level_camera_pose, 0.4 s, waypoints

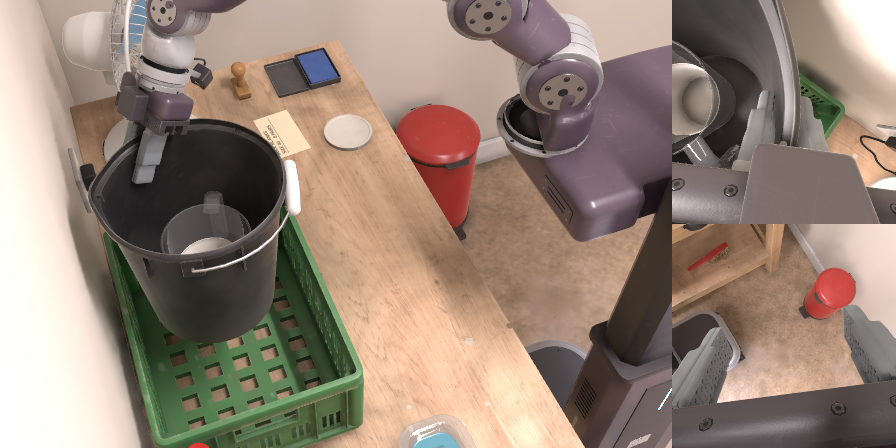R 587 797 1266, -59 78 20, 4 -22 98, 94. L -284 800 756, -34 83 -43, -72 6 69, 18. Camera 1182, -1 77 63, 100 2 0
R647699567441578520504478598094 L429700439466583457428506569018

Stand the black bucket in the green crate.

R646699567 L429728439470586458428509569000
